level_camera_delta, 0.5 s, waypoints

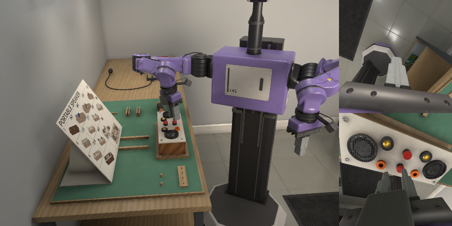R -2 591 1144, 13 99 9, -55 0 83, 27. L 413 578 830, 0 100 0, -94 0 -35, 0. Base. Camera 732, -2 45 89, 100 4 0

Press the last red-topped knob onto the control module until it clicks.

R483473345491500513567 L500501499500500500501 B500500500
